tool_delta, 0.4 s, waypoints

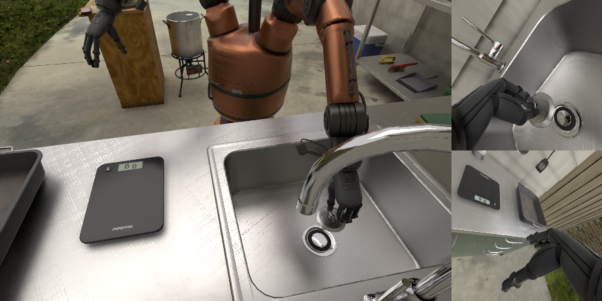R -335 297 694, 0 100 0, -57 0 -82, 81, tips 13 -10 103, 18 89 104, 3 90 105, -11 90 102. L 238 511 312, 1 100 -1, -8 1 100, 12, tips 15 -25 104, 16 -52 106, 3 -48 105, -10 -43 102. Camera 1399, -2 70 72, 100 2 0

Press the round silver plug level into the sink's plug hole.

R500500500 L500500499500500500489t500479492i501516494m501506497r500499500
